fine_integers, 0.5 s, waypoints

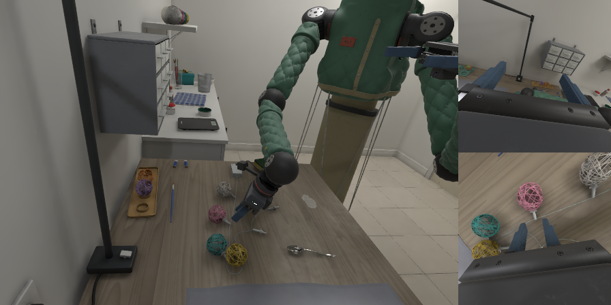R 962 3 56, 17 -44 -88, -93 -37 0, 32. L 803 266 539, 70 -71 -7, -71 -70 5, 110. Camera 1479 322 557, -72 -53 -44, -62 78 10
96208,330,5575,23280,-15716,5777,3222,80324,26591,53921,18277,-7145,16635,11000

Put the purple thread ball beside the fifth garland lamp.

96901,-1715,1594,23005,-16039,5795,2422,80303,26597,53959,18270,-7159,16644,11000
